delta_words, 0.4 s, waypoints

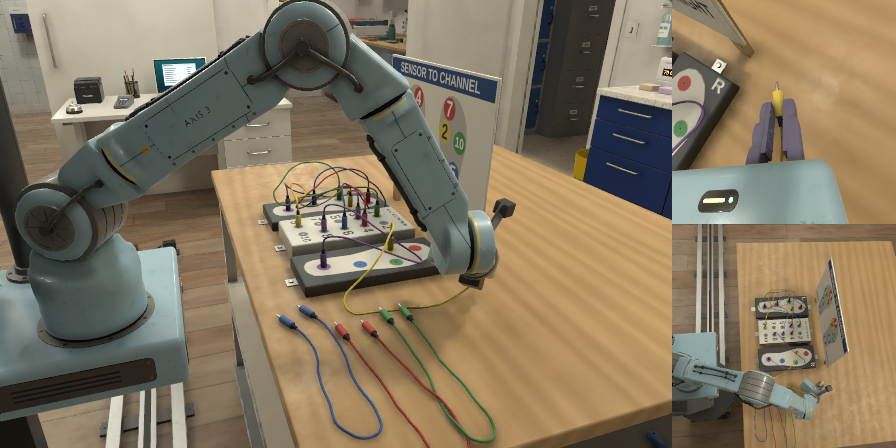R 252 419 748, 42 60 68, 85 0 -53, 10. Base. Camera 480, 0 41 91, 100 0 0

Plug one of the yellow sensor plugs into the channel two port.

R left 59 up 97 away 17 tipnear 21 ccw 12 tipleft 10 close 5 B500500500
